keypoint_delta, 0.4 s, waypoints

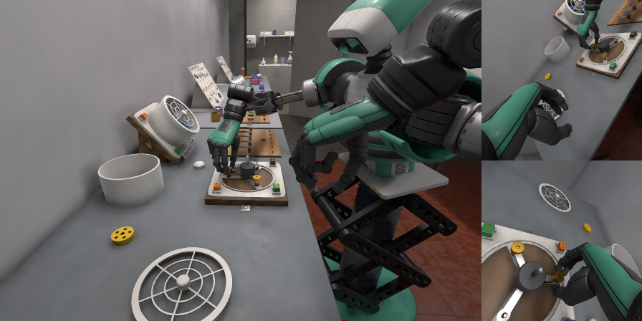R -41 329 641, 1 100 0, -51 1 -86, 23, tips 15 28 124, 24 66 125, 6 65 125, -10 40 62, -22 39 56. L 124 188 315, 0 100 1, 87 0 -49, 24, tips 15 -27 124, 24 -67 125, 6 -66 125, -10 -41 66, -21 -39 60. Camera 1237, -1 43 90, 100 1 0

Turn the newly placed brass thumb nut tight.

R499500500463500496538499500t500504499i500498500m500498500r500500503l500500504 L500500499504501499496500503t500501500m500500500l500500500
